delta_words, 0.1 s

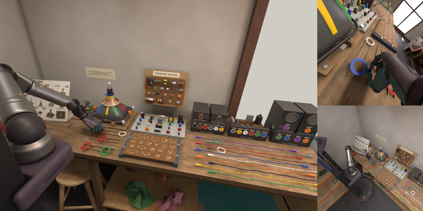R -386 685 898, 2 100 6, 97 0 -23, 3, tips 18 33 106, 19 58 108, 6 45 63, -10 43 56, -22 41 51. Base. Camera 708, 1 46 89, 100 -3 0

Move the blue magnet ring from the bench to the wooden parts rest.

R down 12 tipaway 0 close 3t500506497i501494498m500500500r500500500l500500500 B500500500
